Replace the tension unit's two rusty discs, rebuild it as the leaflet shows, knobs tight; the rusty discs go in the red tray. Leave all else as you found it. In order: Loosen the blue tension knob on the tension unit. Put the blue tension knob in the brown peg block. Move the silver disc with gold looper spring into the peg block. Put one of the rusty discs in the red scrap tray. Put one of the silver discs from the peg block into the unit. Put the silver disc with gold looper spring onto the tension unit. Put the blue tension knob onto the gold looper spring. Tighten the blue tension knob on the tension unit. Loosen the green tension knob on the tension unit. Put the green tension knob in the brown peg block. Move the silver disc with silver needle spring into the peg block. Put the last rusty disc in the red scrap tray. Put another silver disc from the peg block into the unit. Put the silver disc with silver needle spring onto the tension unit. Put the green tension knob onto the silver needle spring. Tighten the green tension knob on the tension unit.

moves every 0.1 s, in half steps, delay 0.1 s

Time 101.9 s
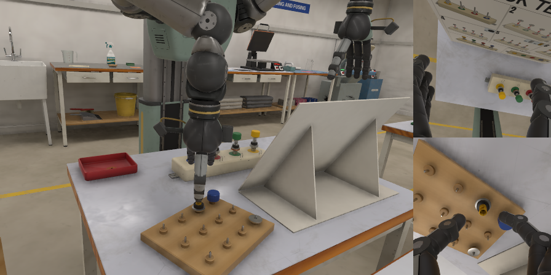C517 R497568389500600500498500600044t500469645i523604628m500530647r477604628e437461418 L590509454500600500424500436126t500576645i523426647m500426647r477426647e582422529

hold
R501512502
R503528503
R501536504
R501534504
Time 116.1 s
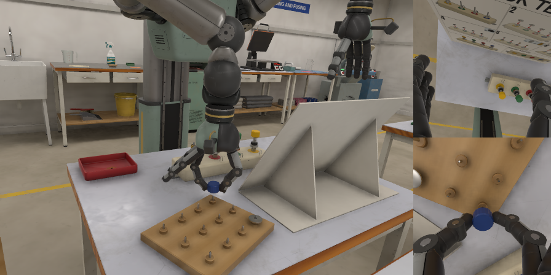C517 R505570399500600500401500511022t500480645i523604628m500520647r477604628e443459418 L590509454500600501424500436126t500576645i523426647m500426647r477426647e581423529

R492470535500464500500
R488476541501462502500
R486480542501460502500e485498499
R487484544500462500500
R489484543500462500500
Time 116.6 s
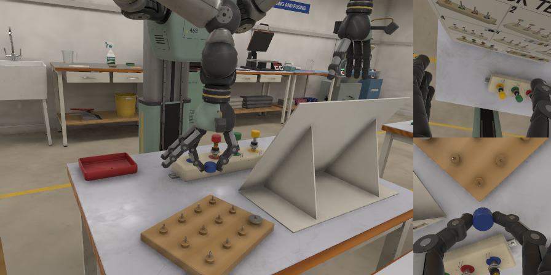C517 R502562408500600500403500476022t500480645i523604628m500520647r477604628e438454419 L590509454500600501424500436126t500576645i523426647m500426647r477426647e581423529

R489484543500462500500
R489484543500462500500
R488486546500464500500
R488486546501462502500
R487486544501462502500
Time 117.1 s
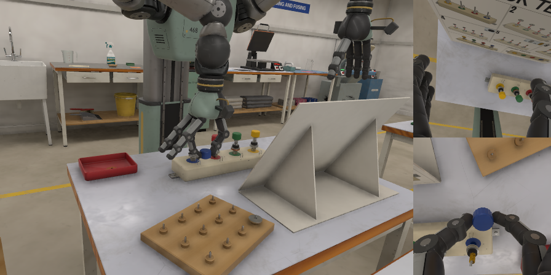C517 R499559418500600499416500446022t500480645i523604628m500520647r477604628e434452419 L590509454500600501424500436126t500576645i523426647m500426647r477426647e582423529

R487486544500462500500
R487484544500462500500
R487484544500462500500
R490486545500464500500
R490486545500464500500e503486503
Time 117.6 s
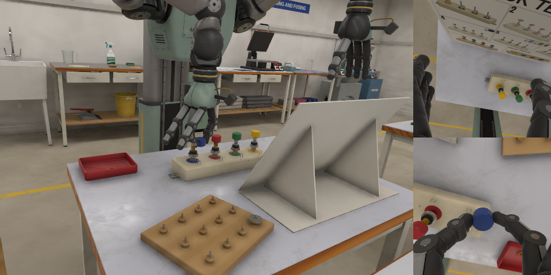C517 R495555431500600499444500417022t500480645i523604628m500520647r477604628e431449420 L590509454500600500424500436126t500576645i523426647m500426647r477426647e582423529

R488486546500462500500e503486503
R488490546501462502500e504488500
R488496546501462502500
R488504541500464500500
R492516529502470499500
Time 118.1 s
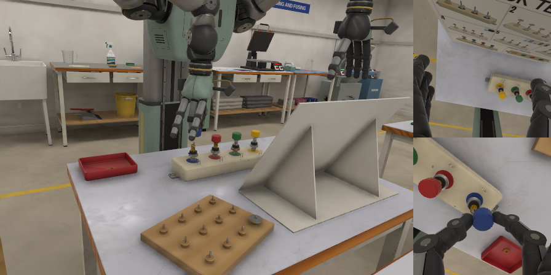C517 R492553443500600500476499403022t500480645i523604628m500520647r477604628e432446420 L590509454500600500424500436126t500576645i523426647m500426647r477426647e582423529

R496524517500478500500
R498516507500488500500
hold
R499498503
hold
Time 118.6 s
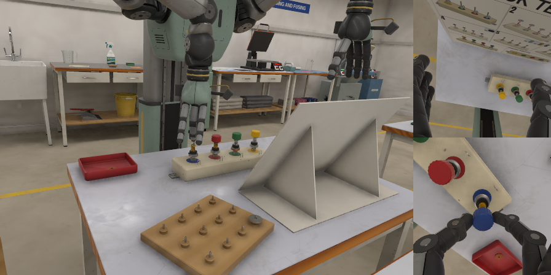C517 R491557446500600500493500400022t500480645i523604628m500520647r477604628e433448420 L590509454500600501424500436126t500576645i523426647m500426647r477426647e582423529

hold
R503502503
R503506503
R501508504
R500510504e503516497
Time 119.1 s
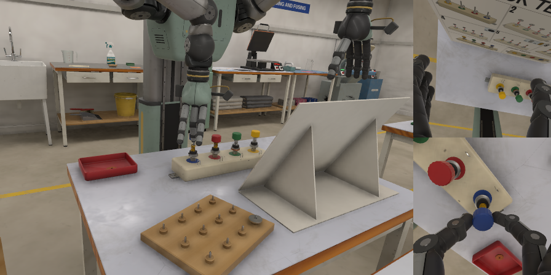C517 R491557447500600500493500400022t500480645i523604628m500520647r477604628e434449420 L590509454500600500424500436126t500576645i523426647m500426647r477426647e582423529

R499510503e503522497
R501508502e499520496
Re501512497
hold
R501498502
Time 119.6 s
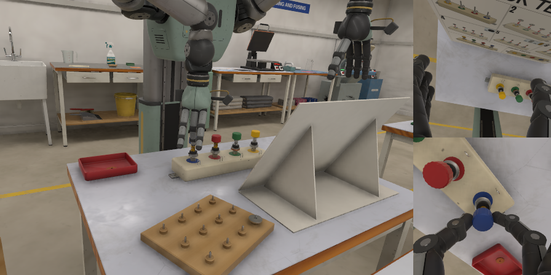C517 R491560447500600500493500400022t500480645i523604628m500520647r477604628e434453419 L590509454500600500424500436126t500576645i523426647m500426647r477426647e582423529

hold
R499498503500508500500
R499498503500544500500
R499498503500584500500
R498498501500604500500
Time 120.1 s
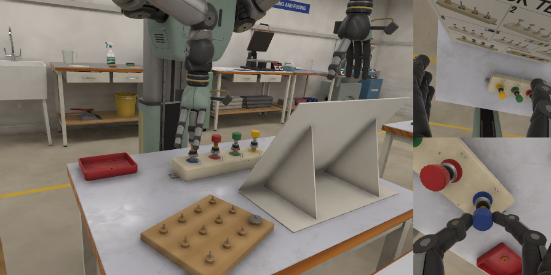C517 R491560447500600500479500402022t500480645i523604628m500520647r477604628e433454419 L590509454500600500424500436126t500576645i523426647m500426647r477426647e582422529

R496498501500606500500e496506500
R497498503500604500500
R497498503500606500500
R497498503500606500500t500502501m500498500e502504499
R497498503500606500500t500504501m500497499
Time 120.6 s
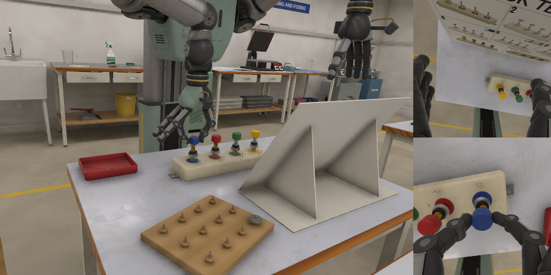C517 R491560447500600500411500455022t500479645i523604628m500519647r477604628e432456419 L590509454500600500424500436126t500576645i523426647m500426647r477426647e582423529

R498498505502606499500t500506501m500496499
R500498504502606499500t500508499m500495498
R499500503501606502500t500510497m500493497e504506499
R498500505501606502500t500511495m500492497
R498500505500606500500
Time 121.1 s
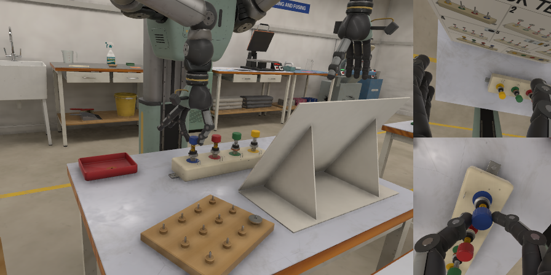C517 R491560446500600500420500560023t500479647i523604628m500520647r477604628e431458418 L590509454500600500424500436126t500576645i523426647m500426647r477426647e582423529

R498500505500608500500t500501499m500497500e502506499
R498498507503604501500t500502498m500496499
R500498506503606501500m500494499
R500498504500606500500t500506497m500492498e504508500
R499498503500606500500t500508497m500491498
